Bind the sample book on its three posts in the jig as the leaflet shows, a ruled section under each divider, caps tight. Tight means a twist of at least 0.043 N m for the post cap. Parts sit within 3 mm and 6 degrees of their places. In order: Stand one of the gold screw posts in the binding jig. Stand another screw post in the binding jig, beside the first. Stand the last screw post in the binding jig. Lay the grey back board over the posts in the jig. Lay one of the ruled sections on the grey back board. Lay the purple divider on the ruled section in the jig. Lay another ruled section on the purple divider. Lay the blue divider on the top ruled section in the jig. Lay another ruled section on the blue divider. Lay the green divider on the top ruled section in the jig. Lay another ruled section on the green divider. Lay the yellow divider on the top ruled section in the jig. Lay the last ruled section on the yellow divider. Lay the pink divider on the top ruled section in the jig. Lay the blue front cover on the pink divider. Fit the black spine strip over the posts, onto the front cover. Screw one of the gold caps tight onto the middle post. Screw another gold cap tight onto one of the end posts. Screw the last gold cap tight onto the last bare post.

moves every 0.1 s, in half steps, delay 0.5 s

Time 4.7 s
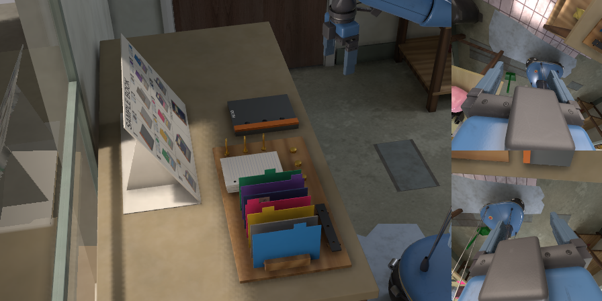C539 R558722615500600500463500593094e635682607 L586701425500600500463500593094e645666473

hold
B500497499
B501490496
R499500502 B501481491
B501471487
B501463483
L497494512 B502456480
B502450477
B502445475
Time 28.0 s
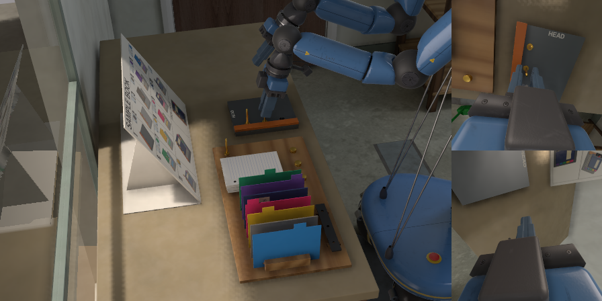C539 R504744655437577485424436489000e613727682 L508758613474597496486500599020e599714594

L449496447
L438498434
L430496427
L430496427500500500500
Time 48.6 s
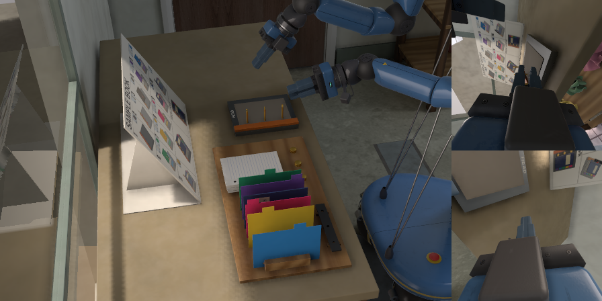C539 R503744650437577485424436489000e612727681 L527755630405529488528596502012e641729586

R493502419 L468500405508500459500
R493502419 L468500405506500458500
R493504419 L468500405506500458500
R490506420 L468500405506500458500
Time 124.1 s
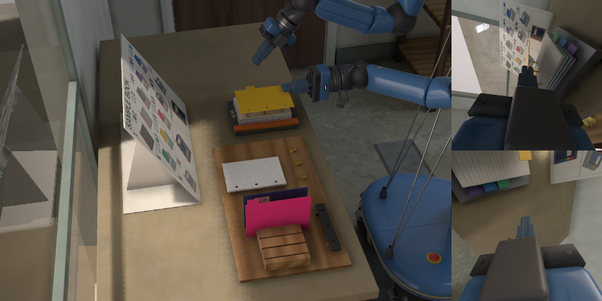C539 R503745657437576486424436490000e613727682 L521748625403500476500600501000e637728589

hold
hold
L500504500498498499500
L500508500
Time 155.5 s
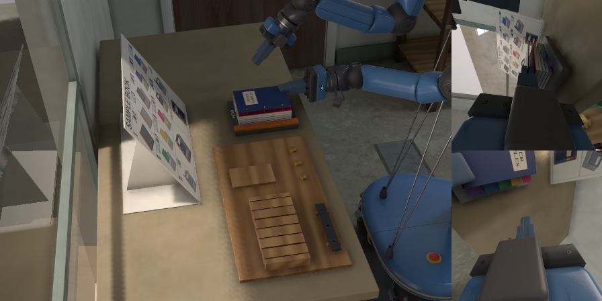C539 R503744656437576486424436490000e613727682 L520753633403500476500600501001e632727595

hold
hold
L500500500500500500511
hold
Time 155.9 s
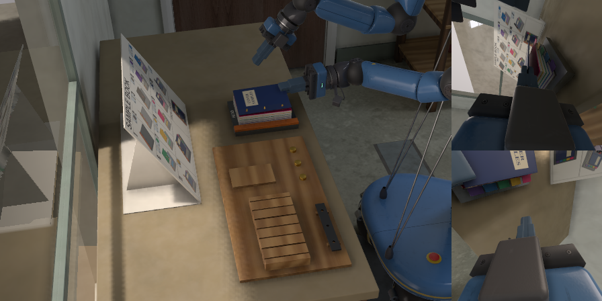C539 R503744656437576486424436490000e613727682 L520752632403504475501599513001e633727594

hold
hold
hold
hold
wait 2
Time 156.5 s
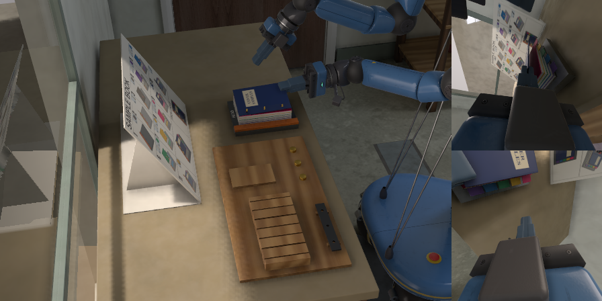C539 R504744656437576486424436490000e613727682 L520751632403506475502599516001e633727594

L509498511500506500500
L518498524500512500500
L520500531500514500500
L519498529500514500500
L517498507500510494500
L513496483503506484500
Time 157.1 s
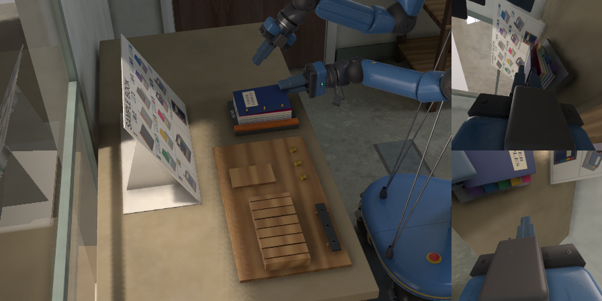C539 R503744656437576486424436490000e613727682 L520751632403506476502599516012e633727594

L512494453505502470500
L513490429508498461500
L517488409512494453500
L520488399517488451524
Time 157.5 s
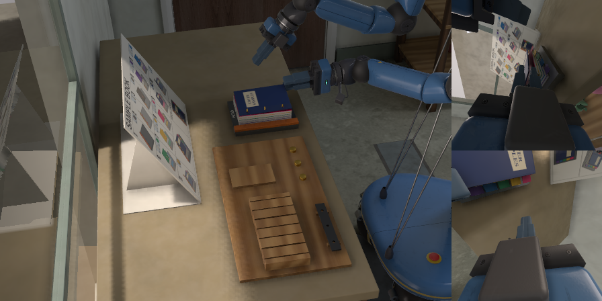C539 R504744656437576486424436490000e613727682 L524751638401506485503599516012e636728592

L521492396527474460500
L517498393533456472500
L513502393538438486500
L509504398540424497500
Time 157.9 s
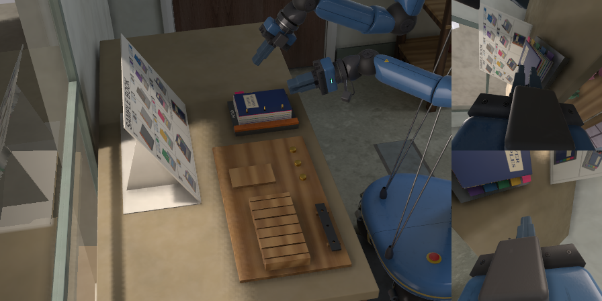C539 R503744656437576486424436490000e613727682 L527750629405527487524595519012e643729584

L509506398539420501500
L511508399539418501500
L511506401541418502500
L509506400541418502500
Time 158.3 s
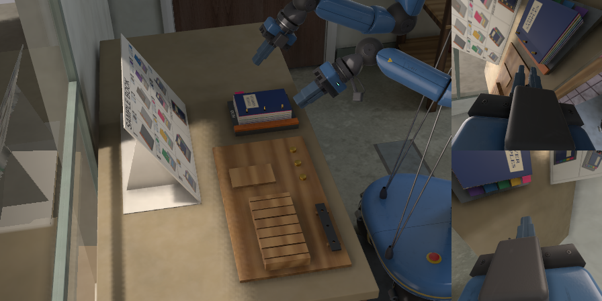C539 R504744656437576486424436490000e613727682 L531748606420557479545578543016e647730581

L509506400539420501500
L511506401539420501500
L511504399539420501500
L511504401539422501500
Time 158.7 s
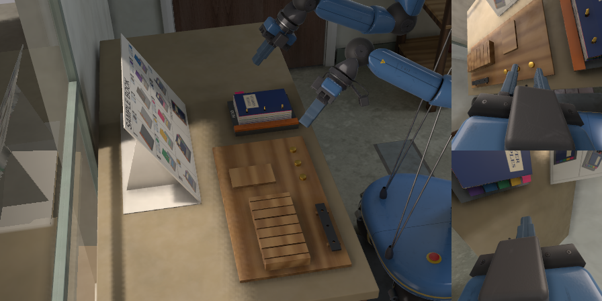C539 R504744656437576486424436490000e613727682 L533749583440568458508558581036e641729582

L511504401539420501500
L510504403539422501500
L510504403539424503500
L511504407537426503500
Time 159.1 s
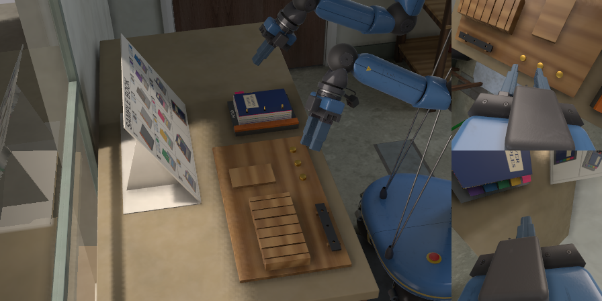C539 R503744656437576486424436490000e613727682 L534751561467582453455530584036e629728582

L509502419533436501500
L508504431529446502500
L508512440520458502500
L505520447514472502500
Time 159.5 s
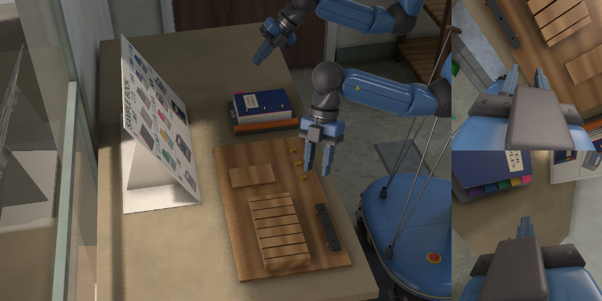C539 R503744656437576486424436490000e613727682 L536752539491595469413508548036e615723573

L506524458508484500500
L505524470502494501500
L504520480
L502512488
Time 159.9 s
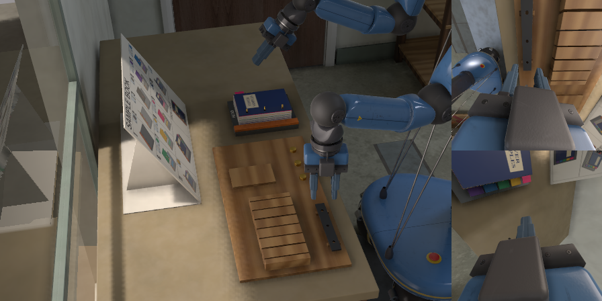C539 R503744656437576486424436489000e613727682 L538753521500600493400500500036e607717559

L502504494500500500500
L501502498
hold
hold
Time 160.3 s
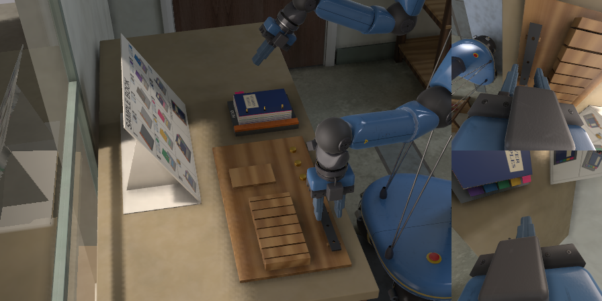C539 R504744656437576486424436489000e613727682 L539758511500600500401500486036e606714553

L500498500
hold
hold
L500504500
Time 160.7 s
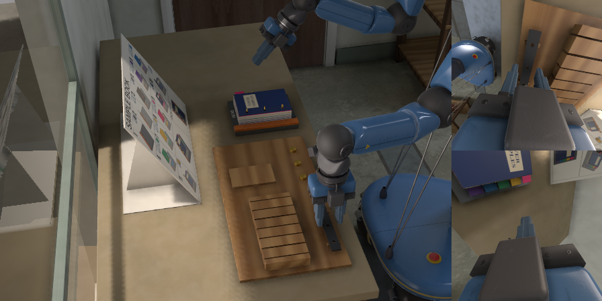C539 R504744656437576486424436490000e613727682 L540760509500600500401500486036e606714552

L500512500
L500514500
L500514500
L500512500
L500510500
hold
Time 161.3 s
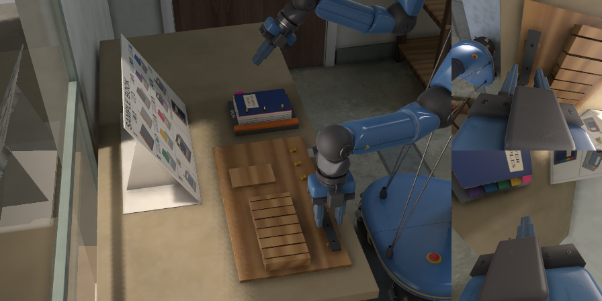C539 R504744656437576486424436490000e613727682 L540761509500600500401500486036e606714552

hold
L500500500500500500464
hold
hold
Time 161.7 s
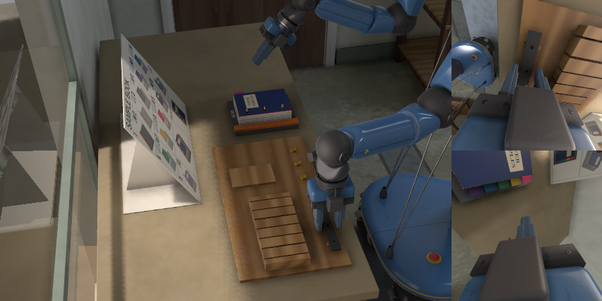C539 R503744656437576486424436490000e613727682 L539764509500600500401500486036e606714552

hold
hold
hold
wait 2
L499478504
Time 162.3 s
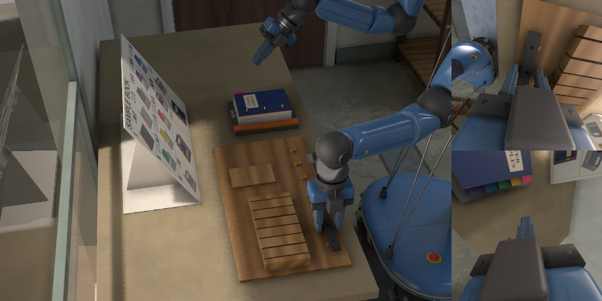C539 R503744656437576486424436490000e613727682 L539764509500600500401500486036e606714552

L497460512500502500500
L491458529499512502500
L486466548498522501500
L477478570498534501500
L469486589498546501500
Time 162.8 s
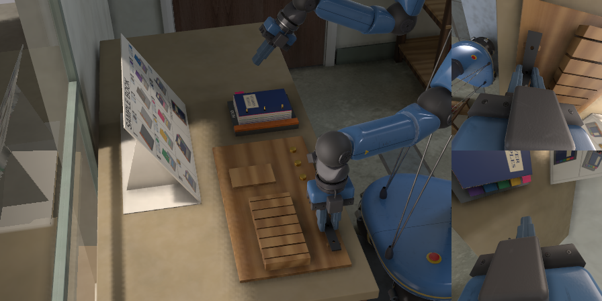C539 R503744656437576486424436490000e613727682 L539764509500600500401500486021e606714552

L464488600498550501500
L463488604499552502500
L464488606499554502500
L462488606499554504500
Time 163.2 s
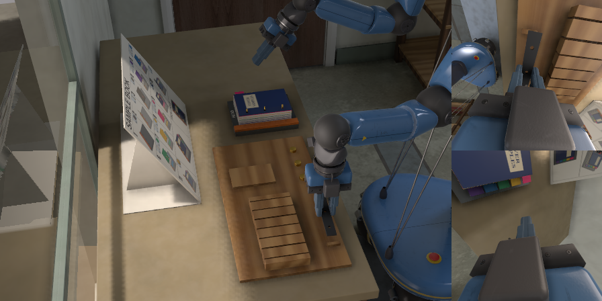C539 R504744656437576486424436489000e613727682 L537756515499600499400499495021e605715555

L463488604497554503500
L463488604497554503500
L463488604499552502500
L465488604500552500500
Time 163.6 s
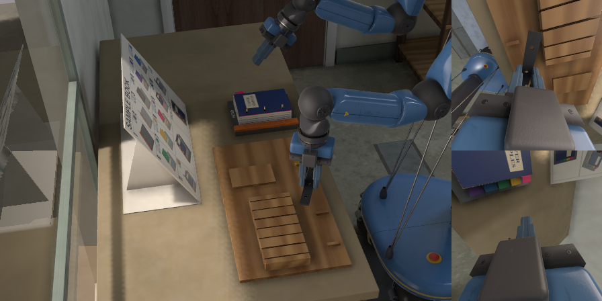C539 R503744656437576486424436490000e613727682 L530753537497600498405498532021e604717564

L466490607500550500500
L468494607501548498500
L470498606499544496500
L473500605500540494500
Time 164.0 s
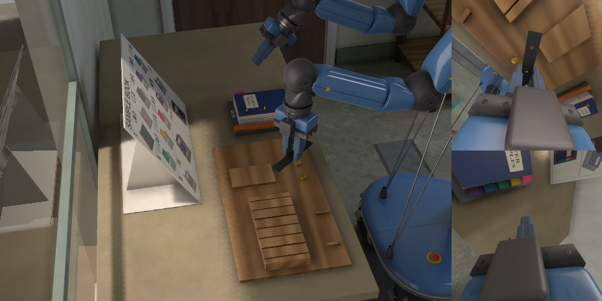C539 R504744656437576486424436489000e613727682 L522751560494600497427498568021e601716573

L477502591500532492500
L481504578502524494500
L489506559501516496500
L494506542
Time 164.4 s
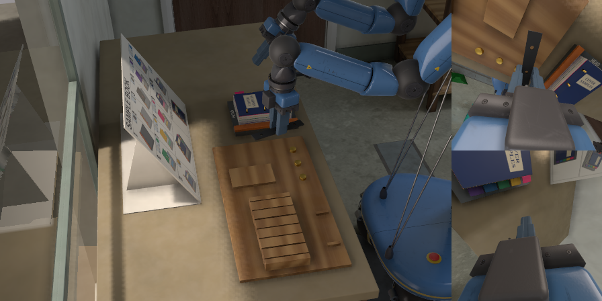C539 R503744656437576486424436490000e613727682 L515749584494600499458498591021e595712582

L496506528502502501500
L497506518
hold
L499498504
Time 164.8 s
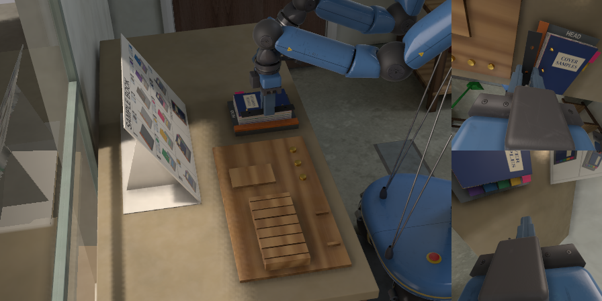C539 R503744656437576486424436490000e613727682 L510750605500600499482500598021e587705591

hold
hold
hold
L502502501
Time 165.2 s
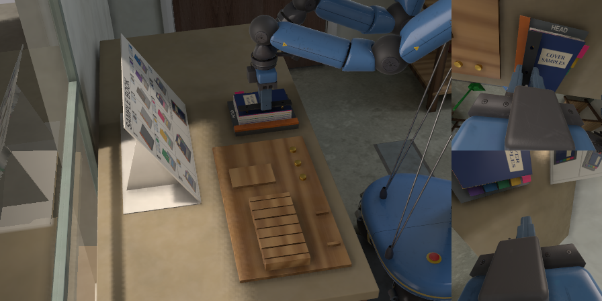C539 R504744656437576486424436490000e613727682 L509751612500600500486500599021e586703594

L502506501
L500508500
L500508500
L500506500
L502506501
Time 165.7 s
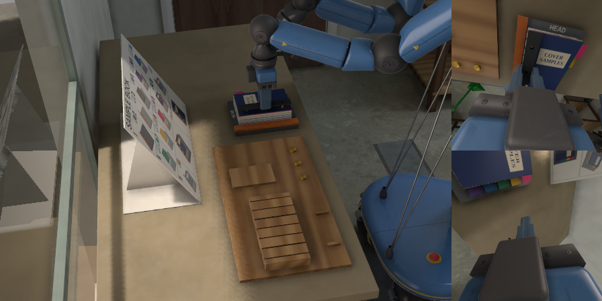C539 R503744656437576486424436490000e613727682 L508751613500600500486500599021e585703594

L502508501
L500508500
L500506500
L500504500
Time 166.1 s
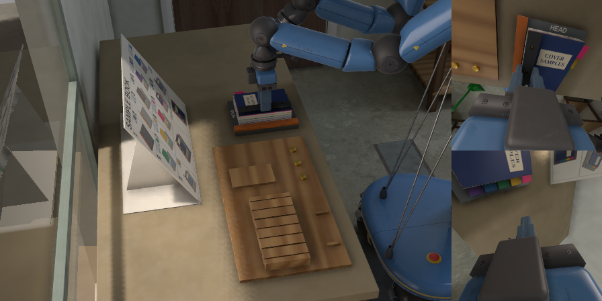C539 R503744656437576486424436490000e613727682 L508753613500600500486500599021e586703594

hold
hold
hold
L501500498500500500511
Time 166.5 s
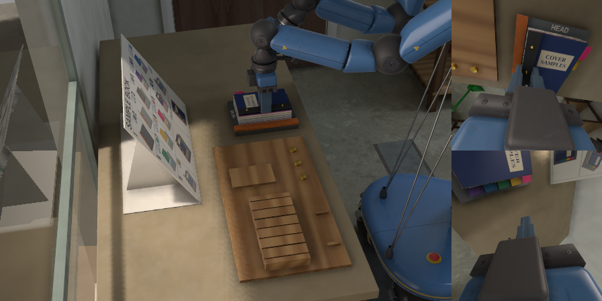C539 R503744656437576486424436490000e613727682 L509755613500600500486500599021e586703594

hold
hold
hold
hold
hold
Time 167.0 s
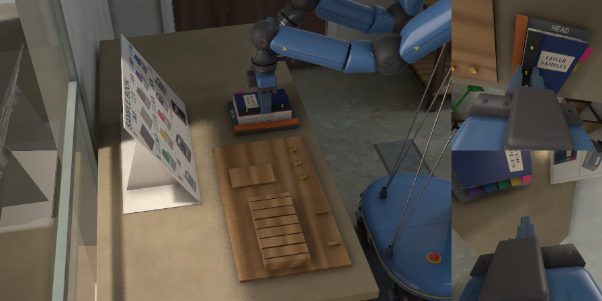C539 R503744656437576486424436490000e613727682 L508755613500600500486500599021e586704594

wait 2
L502484501
L502468501
L501470496499494502500
L505480489499484502500
L509490478501474504500
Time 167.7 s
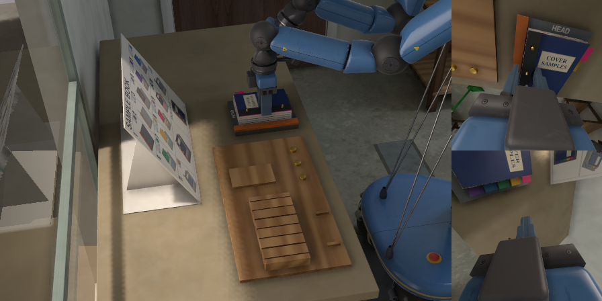C539 R503744656437576486424436490000e613727682 L508756612500600500486500599032e586704594

L512496468500464506500
L517500457502450509500
L521502450502438509500
L527508445502426507500
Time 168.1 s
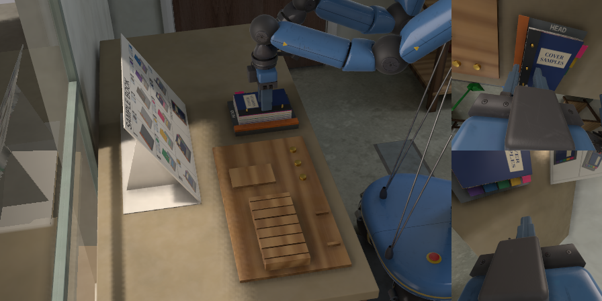C539 R503744656437576486424436490000e613727682 L509751612499600500484500599032e586704594

L532514441503416505500
L536522444504414499500
L536526450506418495500
L532526457506428495500
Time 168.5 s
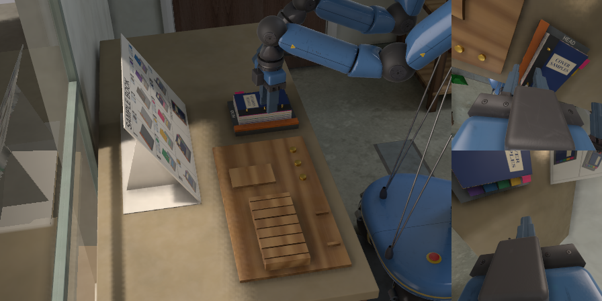C539 R503744656437576486424436490000e613727682 L511749605495600500457498590032e591709591

L527524464506438495500
L521522471504450495500
L516520475501460496500
L510520480501472496500
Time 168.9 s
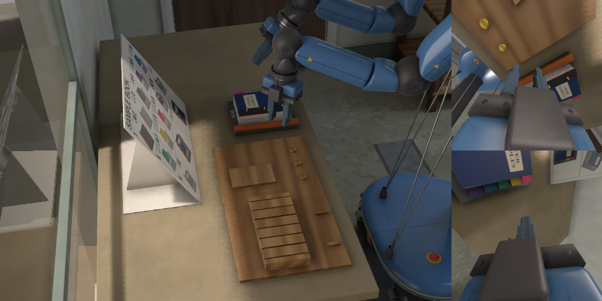C539 R504744656437576486424436490000e613727682 L518752593492600498413494549032e599715585

L506518485501480496500
L503514488501486496500
L502510492501490498500
hold
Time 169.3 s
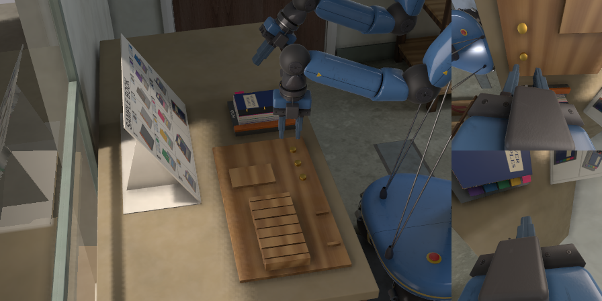C539 R504744656437576486424436490000e613727682 L524758584497600499400497502032e603718582

hold
hold
hold
hold
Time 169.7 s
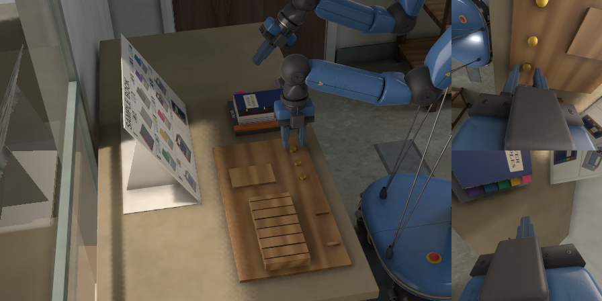C539 R503744656437576486424436490000e613727682 L525762581500600500401500484032e604718580

L500506500
L500512500
L502514501
L500512500
L500508500
L500504500
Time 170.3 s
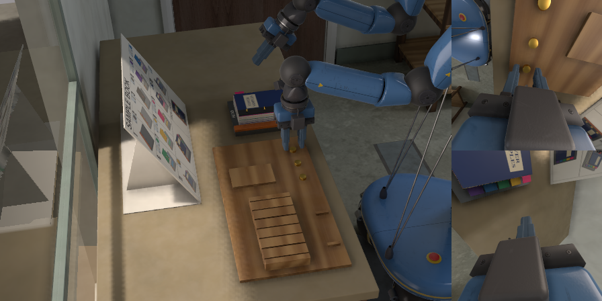C539 R503744656437576486424436490000e613727682 L525763580500600500402500482032e604718580

hold
hold
L500498500500500500468
hold
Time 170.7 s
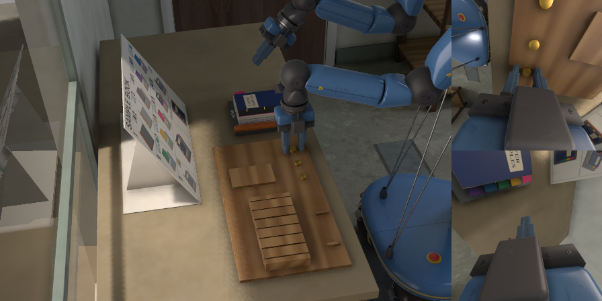C539 R503744656437576486424436490000e613727682 L526765580500600500402500482032e605719580

hold
hold
hold
hold
hold
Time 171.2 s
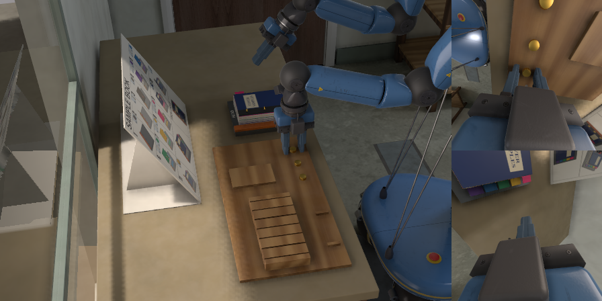C539 R503744656437576486424436490000e613727682 L525766580500600500402500482032e605719580

hold
L499482504499492502500
L497464510499484504500
L492454521500474506500
L485454531500464506500
L477460543502452507500
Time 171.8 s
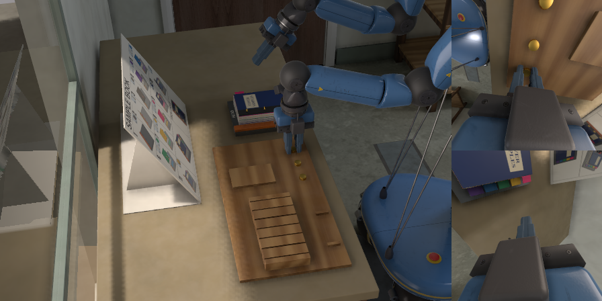C539 R503744656437576486424436490000e613727682 L525766580500600500402500482017e605719580

L471468556504444507500
L467472561503440505500
L466476565503442503500
L470486564504452501500
